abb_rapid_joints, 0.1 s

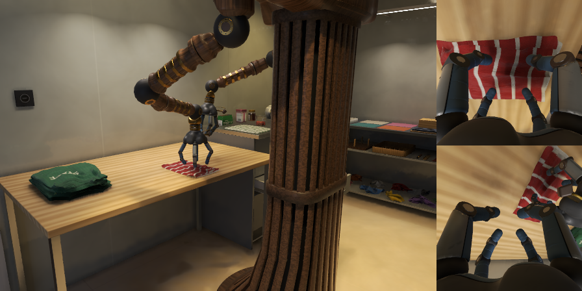R joints 44 85 -113 95 92 -56 -21, 692 -181 979, 0 24 -97, 35 91 22, 58, tips 0 -41 177, 37 0 176, 0 37 176, -37 0 176. L joints 24 62 -107 92 60 -76 122, 584 -16 846, -1 0 -100, -70 -71 0, 103, tips 0 61 179, 61 0 179, 0 -62 179, -61 0 179. Torso joints 500. Base. Camera -684 1085 1319, 69 -69 -22, -71 -70 0
T_ROB_R: MoveAbsJ [44.4,84.8,-113.2,94.7,91.9,-56.5,-21.2], vmax, fine, tool0;
T_ROB_R: g_MoveTo 58.0;
T_ROB_R: Set_thumb [0.0,-40.9,177.2];
T_ROB_R: Set_index [36.9,-0.2,176.3];
T_ROB_R: Set_middle [0.4,36.7,176.2];
T_ROB_R: Set_ring [-37.1,0.2,176.3];
T_ROB_L: MoveAbsJ [23.6,61.7,-107.4,91.6,60.2,-75.5,121.9], vmax, fine, tool0;
T_ROB_L: g_MoveTo 103.3;
T_ROB_L: Set_thumb [0.0,61.4,178.8];
T_ROB_L: Set_index [61.5,-0.2,179.0];
T_ROB_L: Set_middle [0.4,-61.6,179.0];
T_ROB_L: Set_ring [-61.0,-0.3,179.1];
Set_torso [499.9];
Set_base [0.0,0.0,0.0];

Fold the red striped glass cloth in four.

T_ROB_R: MoveAbsJ [46.5,85.6,-113.6,97.9,91.5,-56.3,-13.5], vmax, fine, tool0;
T_ROB_R: g_MoveTo 64.7;
T_ROB_R: Set_thumb [0.0,-42.9,178.9];
T_ROB_R: Set_index [42.6,-0.2,179.1];
T_ROB_R: Set_middle [0.4,42.5,179.3];
T_ROB_R: Set_ring [-42.8,0.2,179.0];
T_ROB_L: MoveAbsJ [23.4,61.3,-107.7,90.9,59.6,-74.8,121.8], vmax, fine, tool0;
T_ROB_L: g_MoveTo 104.1;
T_ROB_L: Set_thumb [0.0,61.5,178.8];
T_ROB_L: Set_index [61.1,-0.2,179.1];
T_ROB_L: Set_middle [0.4,-61.4,179.1];
T_ROB_L: Set_ring [-61.2,-0.3,179.2];
